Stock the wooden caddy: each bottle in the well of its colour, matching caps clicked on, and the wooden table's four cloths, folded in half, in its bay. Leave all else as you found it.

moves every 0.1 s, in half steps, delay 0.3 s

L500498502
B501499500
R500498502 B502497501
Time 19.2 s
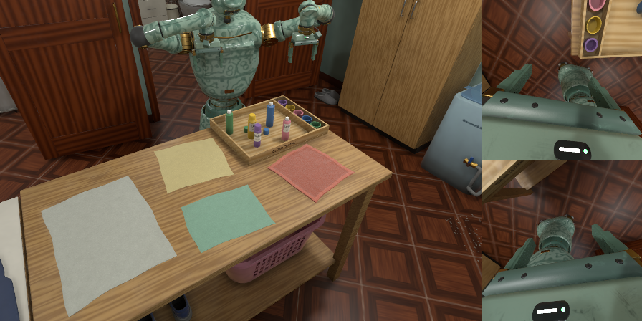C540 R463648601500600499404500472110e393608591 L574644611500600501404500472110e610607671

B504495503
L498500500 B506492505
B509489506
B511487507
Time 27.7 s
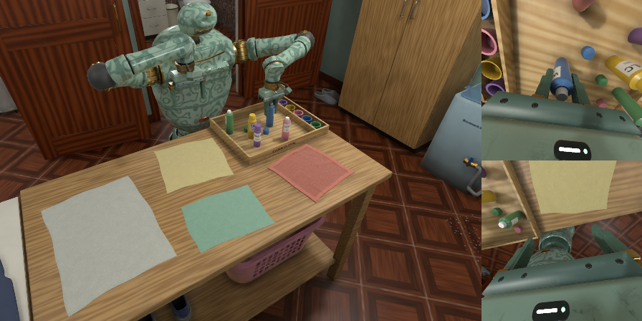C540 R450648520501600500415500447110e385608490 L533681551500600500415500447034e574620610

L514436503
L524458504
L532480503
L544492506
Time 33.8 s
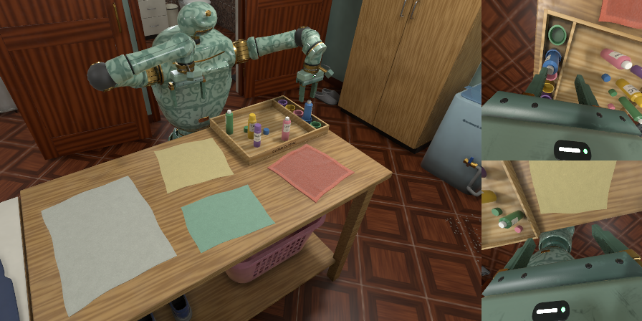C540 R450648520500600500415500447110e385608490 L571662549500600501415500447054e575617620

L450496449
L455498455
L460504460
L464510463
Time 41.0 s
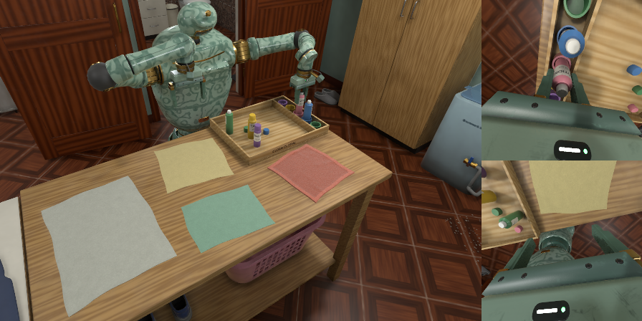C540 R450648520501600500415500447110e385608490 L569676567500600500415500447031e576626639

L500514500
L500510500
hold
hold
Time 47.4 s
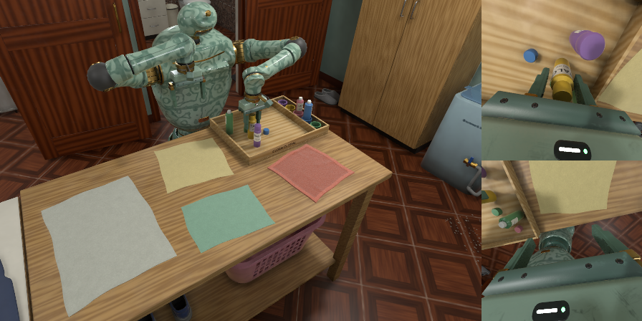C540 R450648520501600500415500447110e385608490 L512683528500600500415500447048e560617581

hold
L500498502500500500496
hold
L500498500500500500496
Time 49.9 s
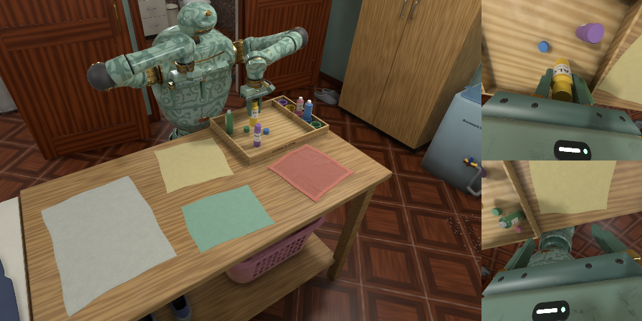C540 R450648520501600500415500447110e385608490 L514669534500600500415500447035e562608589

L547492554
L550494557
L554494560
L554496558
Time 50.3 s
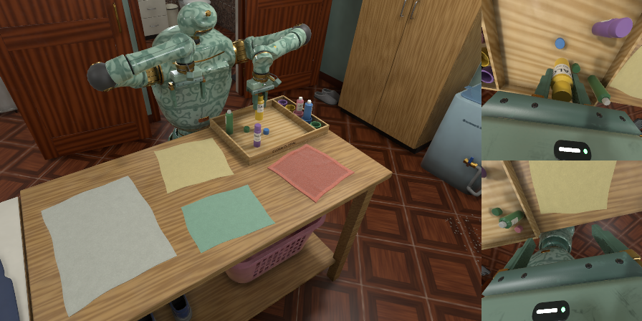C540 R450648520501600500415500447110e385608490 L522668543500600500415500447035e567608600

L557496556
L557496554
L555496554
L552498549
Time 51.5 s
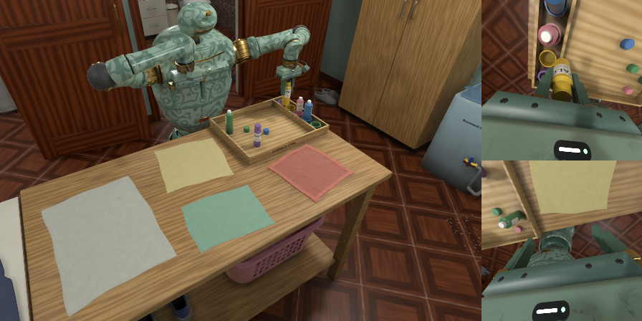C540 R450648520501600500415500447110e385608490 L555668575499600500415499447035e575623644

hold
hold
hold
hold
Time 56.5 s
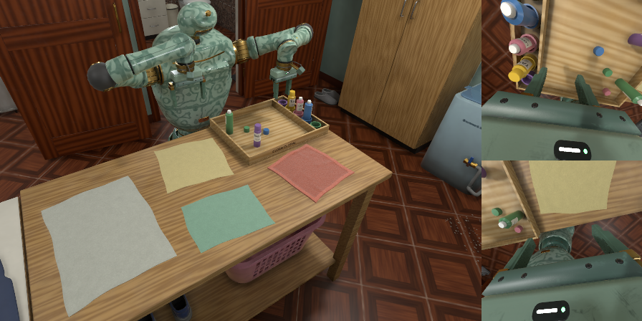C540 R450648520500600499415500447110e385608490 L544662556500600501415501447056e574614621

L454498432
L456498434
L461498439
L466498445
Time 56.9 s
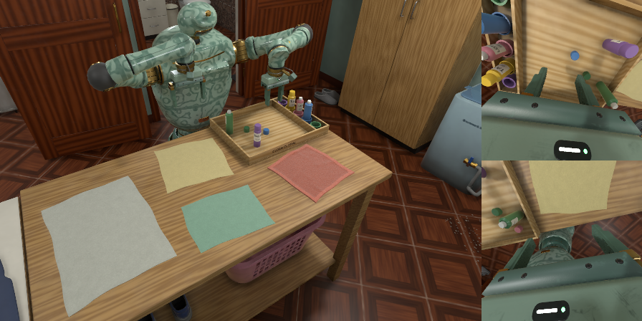C540 R450648520500600499415500447110e385608490 L534662541500600501415501447056e569610604

L467502447
L469508448498500500497
L471514448
L474516453
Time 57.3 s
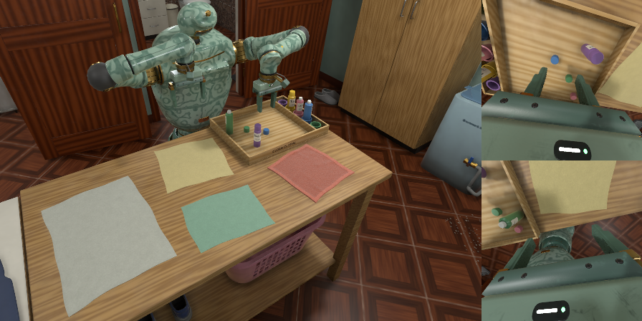C540 R450648520500600499415500447110e385608490 L526662528500600501415501447056e562608589

L479516460
L484512472
L491506486
hold
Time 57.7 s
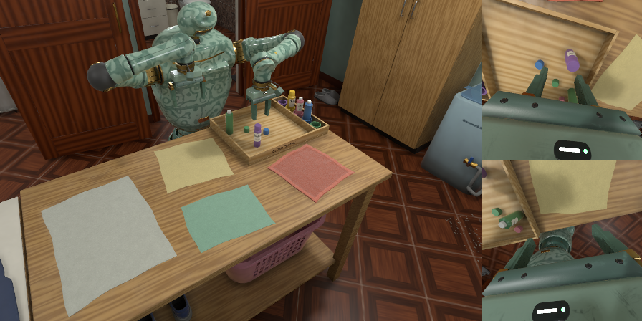C540 R450648520500600500415500447110e385608490 L519665516500600501415501447053e555610579

hold
hold
hold
L500512500
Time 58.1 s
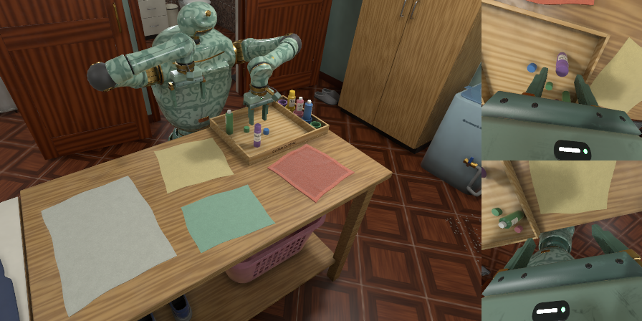C540 R450648520501600500415500447110e385608490 L517667512500600500415501447053e553611575

L500526500
L500538500
L500544500
L500548500
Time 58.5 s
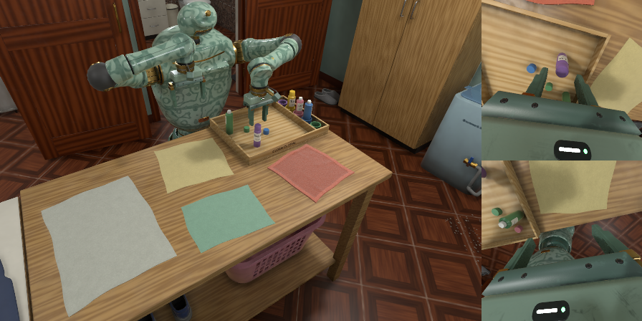C540 R450648520501600500415500447110e385608490 L517669512500600500415500447053e553612575

L500548500
L500540500
L500528500
L498514500
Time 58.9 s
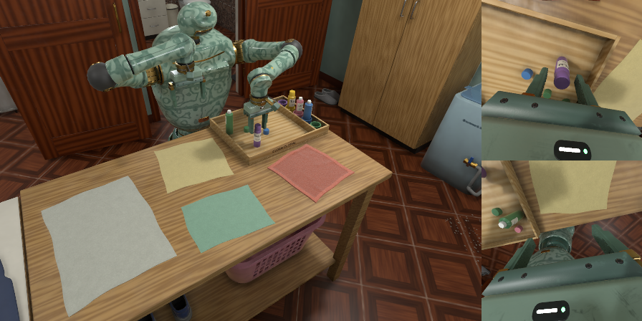C540 R450648520501600500415500447110e385608490 L517679512500600500415500447053e554617574

hold
L500500502
hold
hold
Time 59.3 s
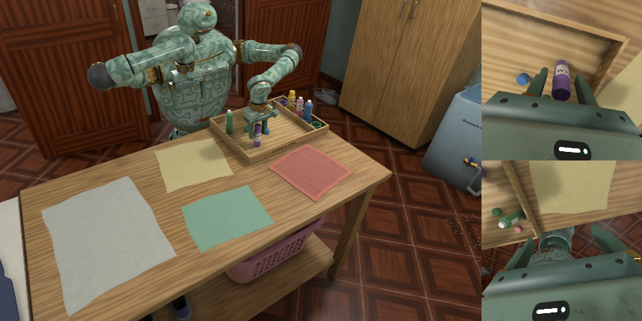C540 R450648520501600500415500447110e385608490 L517684512500600500415500447053e555621573

hold
L500498500500500500496
hold
L500498502500500500496
hold
L500498502500500500496
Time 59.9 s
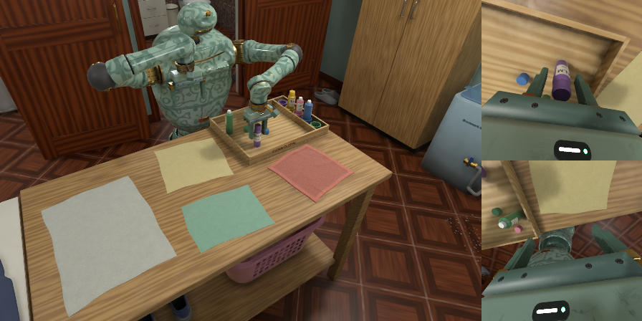C540 R450648520501600500415500447110e385608490 L517684512500600500415500447049e555621573

hold
L498500500500500500496
hold
L500500502500500500496
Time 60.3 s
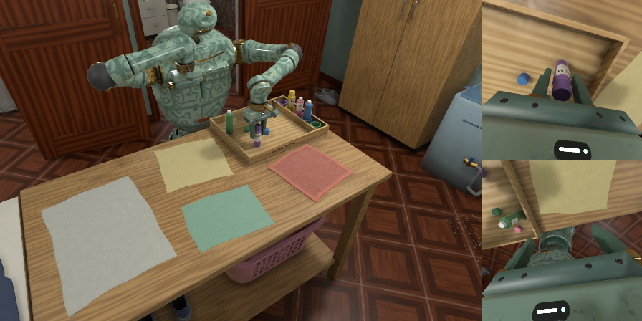C540 R450648520501600500415500447110e385608490 L517684512500600500415500447041e555621573

L500498502
L500498502500500500496
hold
L500498500500500500496
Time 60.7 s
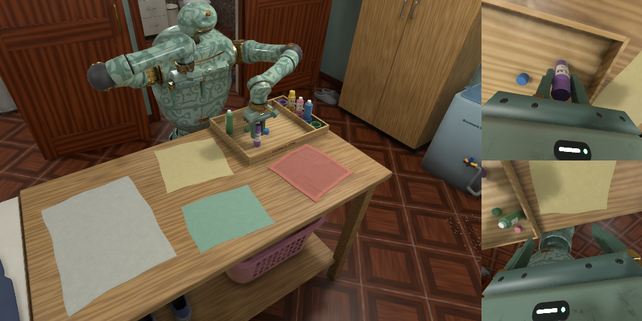C540 R450648520501600500415500447110e385608490 L517684512500600500415500447033e555621573

hold
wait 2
L501472513
L504446526
L508434535
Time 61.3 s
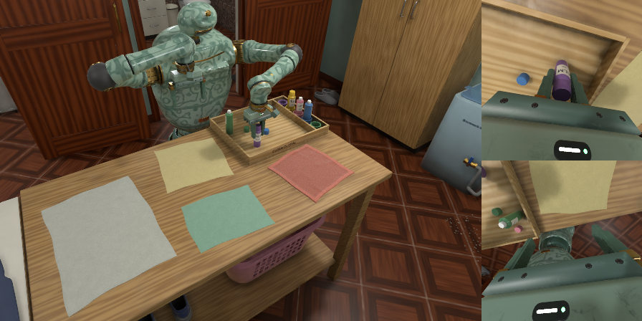C540 R450648520501600500415500447110e385608490 L517684512500600500415500447030e555621573

L511442542500500500500
L510460544
L511480548
L512492552
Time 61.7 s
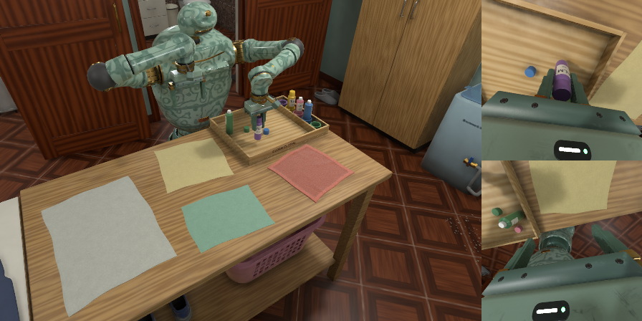C540 R450648520501600500415500447110e385608490 L518675516500600500415500447030e557615577

L511492556
L513492560
L512494564
L513494567
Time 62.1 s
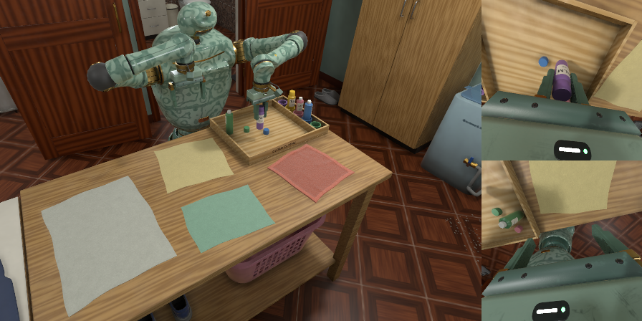C540 R450648520501600500415500447110e385608490 L521670526500600500415500447030e562611586

L515494567
L517494570
L516496572
L518496570
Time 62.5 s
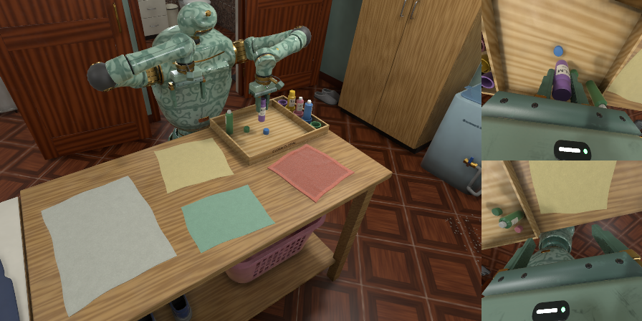C540 R450648520501600500415500447110e385608490 L523668539500600500415500447030e567610597

L520496571
L523498569
L525498568
L528498564
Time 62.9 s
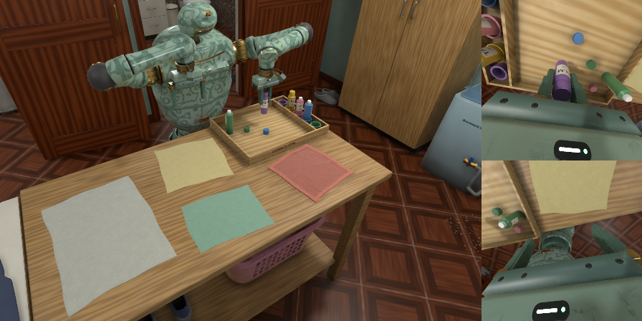C540 R450648520501600500415500447110e385608490 L527668554500600500415500447030e572610612

L529498560
L532498557
L535498553
L541504553
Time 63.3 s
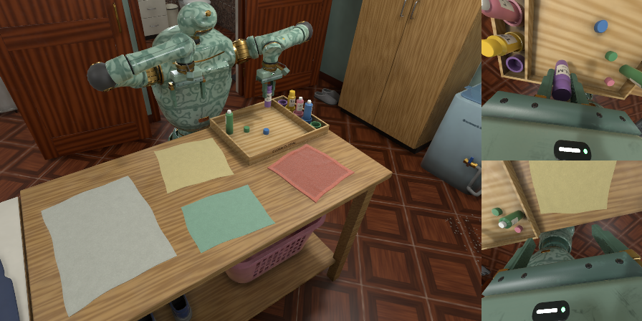C540 R450648520501600500415500447110e385608490 L532667569500600500415500447030e574614628

L547508552
L553514554
L556518552
L547516544
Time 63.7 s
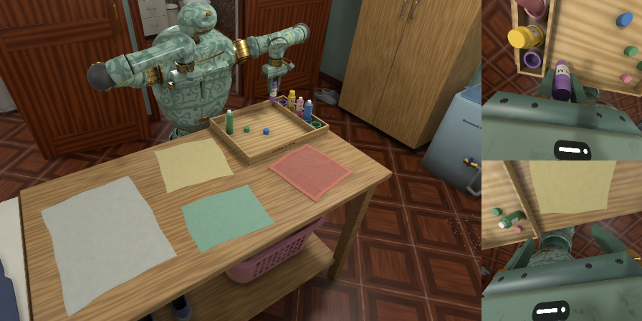C540 R450648520501600500415500447110e385608490 L540667580500600500415499447030e574621643

L537512533
L520508519
hold
hold
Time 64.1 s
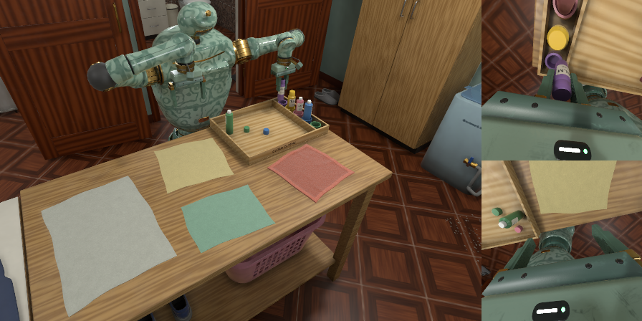C540 R451648520501600500415500447110e385608490 L550671590499600499415499447030e571632658

L500498500
hold
L500506500
L500514500
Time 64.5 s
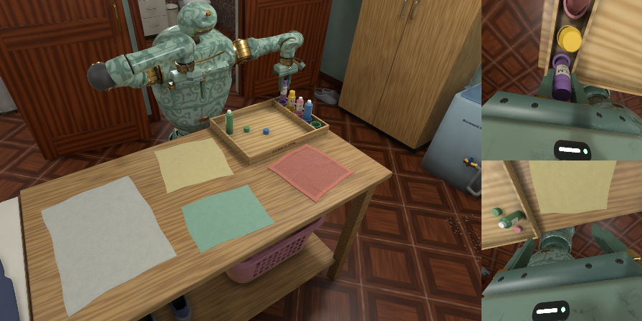C540 R450648520501600500415500447110e385608490 L553672593500600500415500447030e570634661

L500518502
L501520502
L501520502
L500520500
L498520500
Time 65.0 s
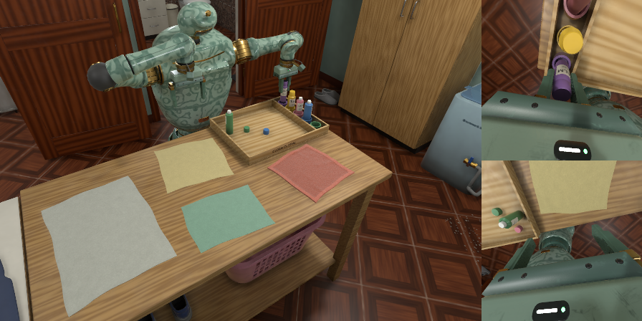C540 R450648520501600500415500447110e385608490 L553675593500600500415500447030e570635662

L500518500
L500516502
L500516502
L500512500
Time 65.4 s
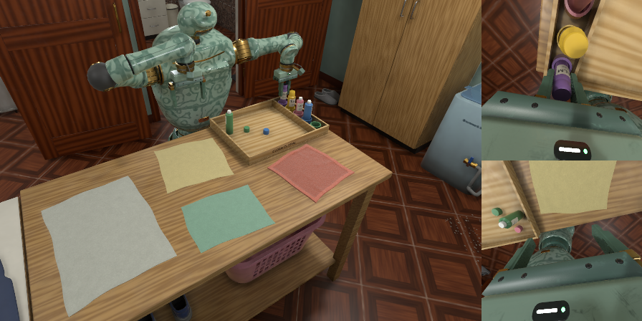C540 R450648520501600500415500447110e385608490 L553679593500600500415500447030e569636662

L500508500
hold
hold
hold
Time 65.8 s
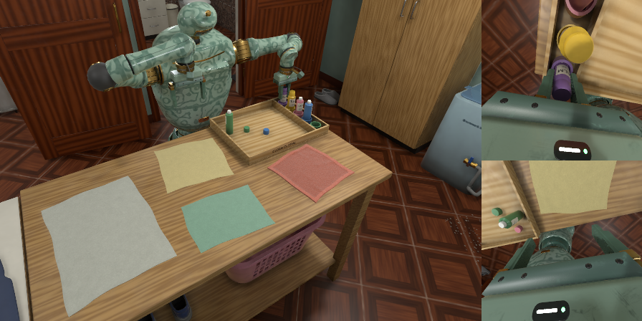C540 R450648520501600500415500447110e385608490 L553683593500600500415500447030e569637663

L498500501500500498523
hold
L500500500500500500500
hold
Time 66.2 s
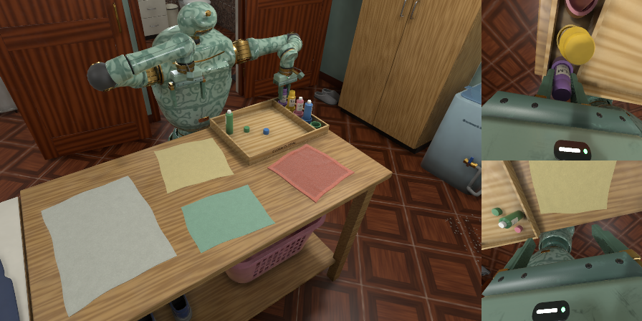C540 R450648520501600500415500447110e385608490 L553683593500600500415500447032e569637663

hold
hold
R495498495 L498478501
R488498489 L498454500
R483500484 L499436498
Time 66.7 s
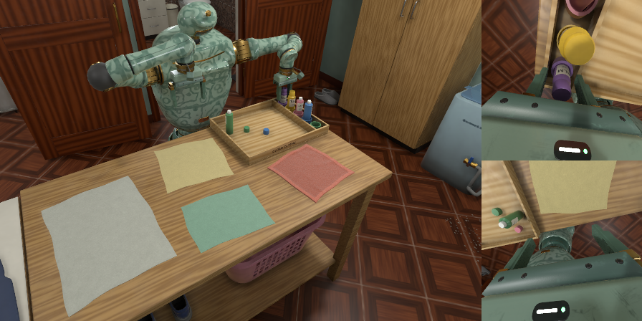C540 R450648520501600500415500447110e385608490 L553684593500600500415500447053e569637663

R480500479 L499430498
R479498477502500500500 L499436498
R479498477 L497450497
R481500477 L494468492
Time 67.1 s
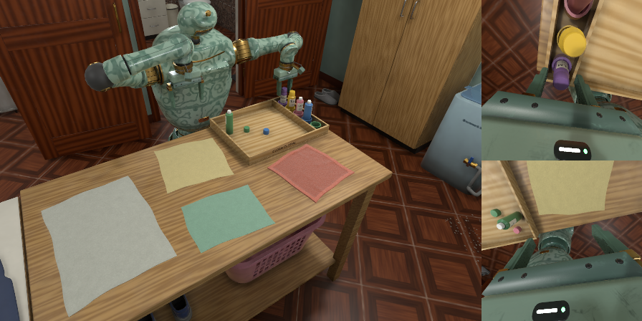C540 R449648517501600500415500447110e382609491 L553676593500600500415500447053e570635662

R481500477 L487482485
R479502477 L480490473
R477502476 L470492462e510462457
R477502476 L461492454
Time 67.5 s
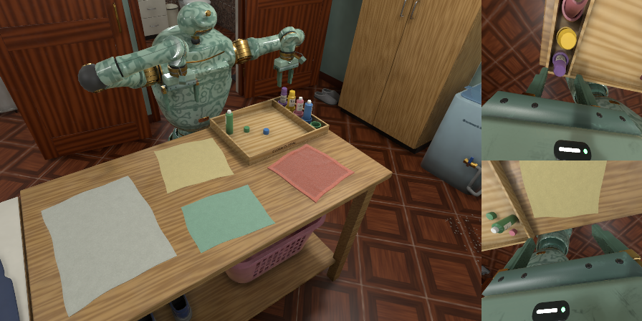C540 R444648512500600501415501447110e376610492 L552665592500600500415500447053e571631658

R477502476 L457490449
R475504474 L450492443
R477504474 L446494442
R477504476 L444496442
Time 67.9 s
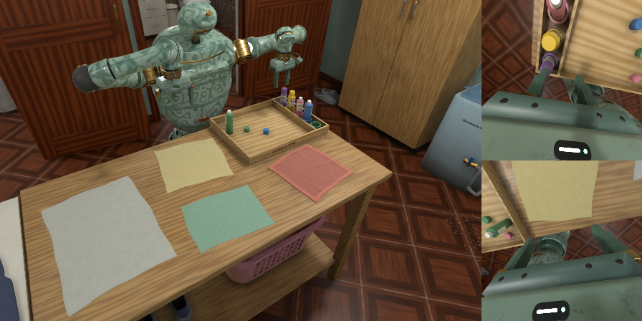C540 R440648507500600500415501447110e370612493 L547663584500600501415501447053e573623649

R478504478 L443496444498500501500
R480504479 L444496448
R480504479 L445498452
R482504481 L445500456
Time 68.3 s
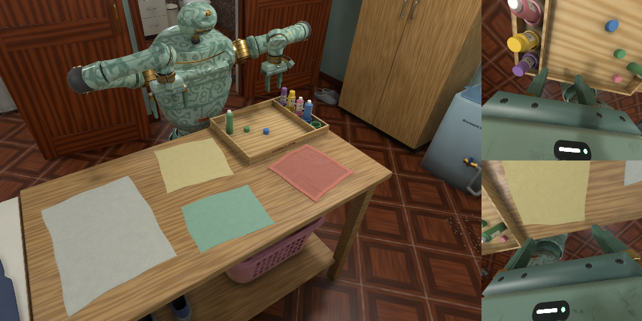C540 R435649501500600500415500447110e365614495 L536662572501600501415501447053e574614632

R482506481 L446500461
R482506481 L442502460
R482506479 L438502457
R482508479 L436504458
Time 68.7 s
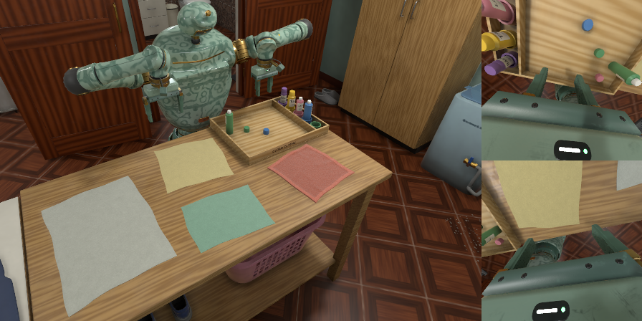C540 R431650496500600500415500447110e360615497 L524661561501600501415501447053e571608615

R484508482 L436504458
R485506484 L438504459
R485506484 L438506459
R485506484e485496511 L441506462
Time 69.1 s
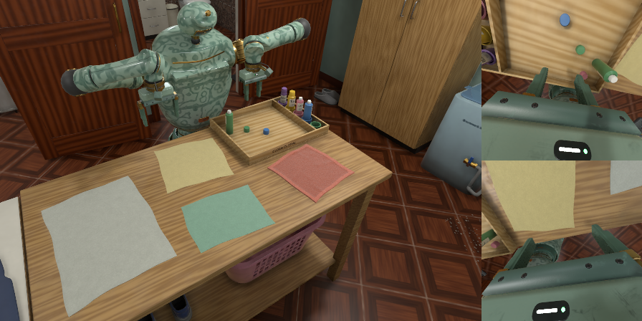C540 R427652492500600500415500447110e357617498 L511662552501600501415501447053e565603600

R487506485e486482515 L447504465
R489506487e490476516 L452502468
R490504489e492478515 L457504473
R492504492e493482513 L466504478
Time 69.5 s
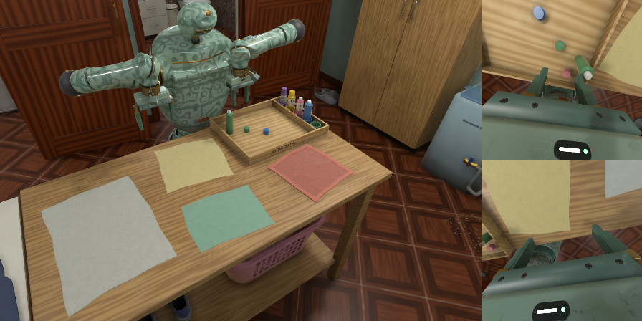C540 R424654488500600500415500447110e354618500 L498664543501600501415501447053e556600586

R495502495e493484511 L475502484
R496500499 L487500493
L496500499
hold
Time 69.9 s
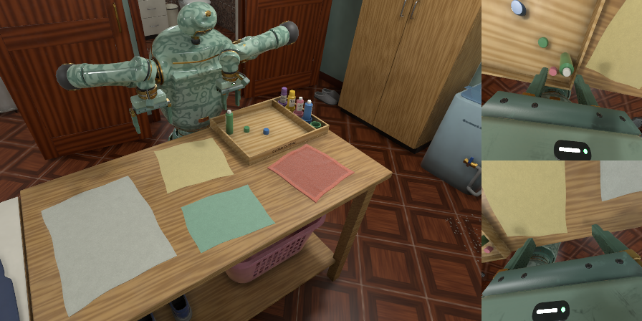C540 R422655485500600500415500447110e352614503 L489665537501600500415501447053e548600578

hold
hold
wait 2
R501498502 L501498502
hold
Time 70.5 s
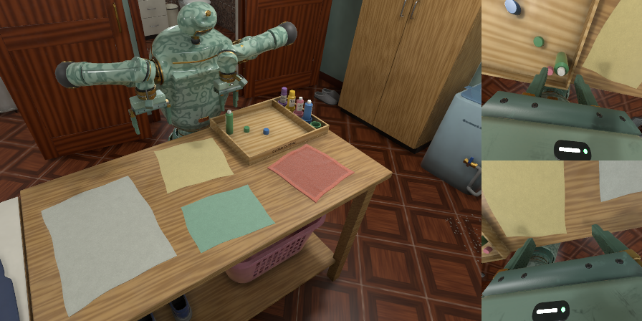C540 R421655485500600500415500447110e352613504 L488665536500600500415500447053e547600576

R500498502
L500500500
hold
L500506500
L500518502
L500532502
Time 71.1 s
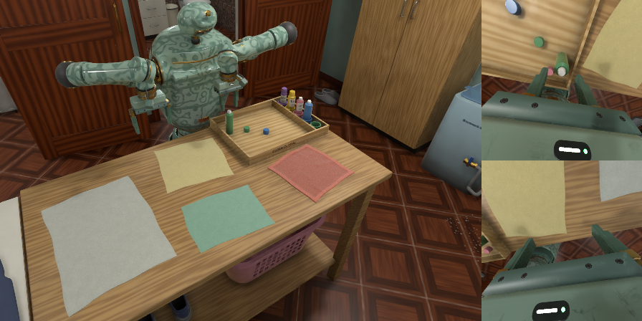C540 R421655485500600500415500447110e352612504 L488665536500600500415500447053e547600576

L500542502
L500546500
L500548500
L500544502
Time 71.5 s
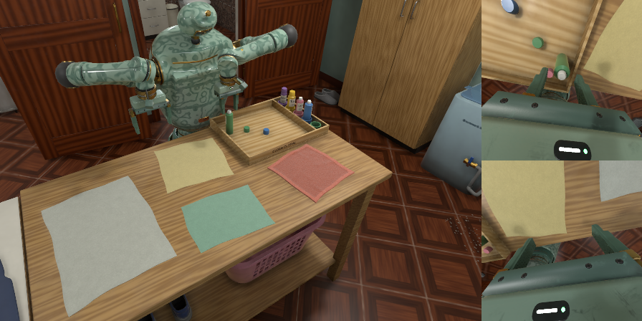C540 R421655485500600500415500447110e352612504 L488670536500600500415500447053e548602575

L500534502
L500522502
hold
hold
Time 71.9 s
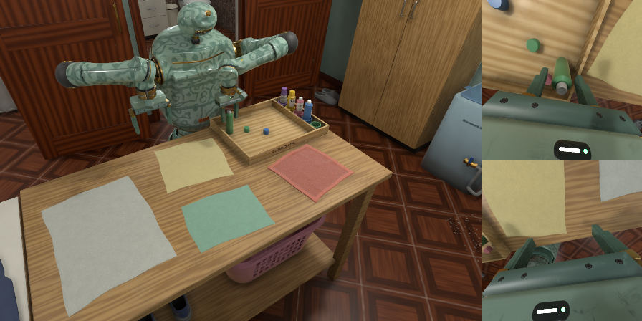C540 R421655485500600500415500447110e352612504 L488680536500600500415500447053e548608572

hold
L500498500500500500496
hold
L500500502500500500496
L500500502
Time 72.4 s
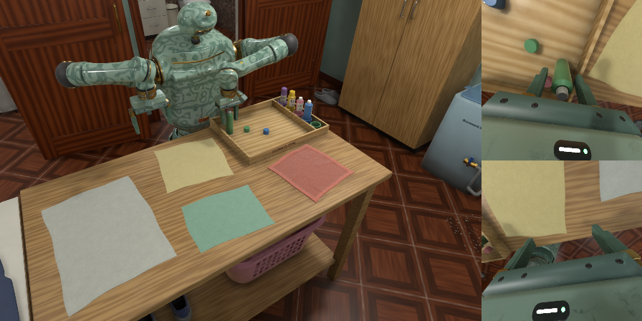C540 R421655485500600500415500447110e352612504 L488682536500600500415500447053e549610572

L500500502500500500496
hold
L500498500500500500496
hold
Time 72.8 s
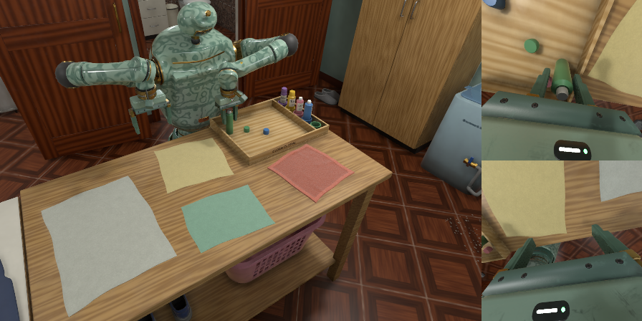C540 R421655485500600500415500447110e352612504 L488682536500600500415500447045e549610572

L500498502500500500496
hold
L500500502500500500496
hold
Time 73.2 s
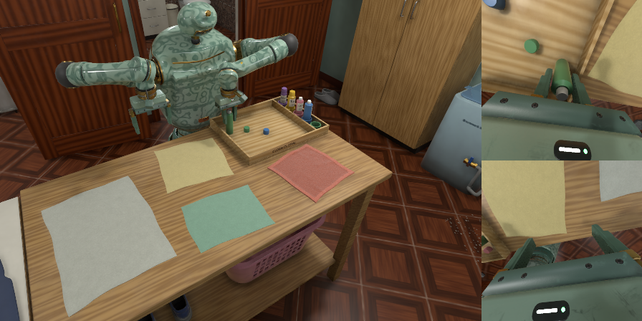C540 R421655485500600500415500447110e352612504 L488682536500600500415500447037e549610572

L500500500
hold
hold
hold
L510472500
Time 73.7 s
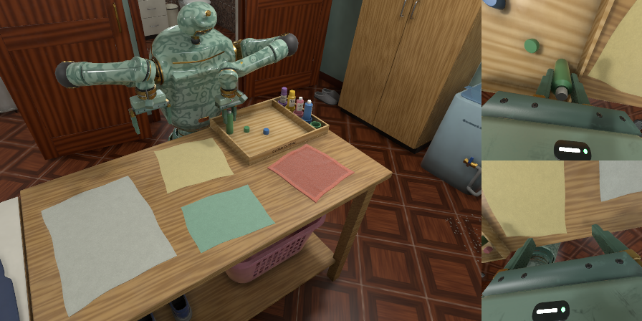C540 R421655485500600500415500447110e352612504 L488682536500600500415500447032e549610572

L521446499
L529436499
L533442498
L538462497
L542482496
